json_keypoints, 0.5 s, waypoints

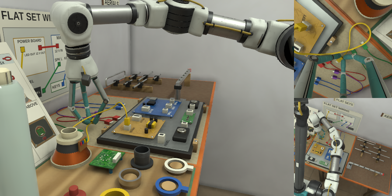R 695 110 776, 6 -24 -97, 98 19 1, 7, tips 0 -13 200, 5 5 199, -7 5 200. Base. Camera 321 669 1042, 32 -90 -29, -94 -33 1
{"arm": {"points": [688.7, 138.8, 892.1, 682.3, 107.7, 775.6, 708.6, 112.9, 775.9], "thumb": [0.0, -13.1, 200.3], "index": [5.3, 4.7, 199.4], "middle": [-7.4, 5.5, 200.0]}, "base": [0.0, 0.0, 0.000]}

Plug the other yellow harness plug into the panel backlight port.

{"arm": {"points": [630.2, 91.2, 985.8, 623.7, 109.8, 866.7, 650.0, 115.8, 869.2], "thumb": [0.0, 6.3, 193.4], "index": [5.7, 3.1, 199.3], "middle": [3.7, -17.4, 191.1]}, "base": [0.0, 0.1, 0.000]}
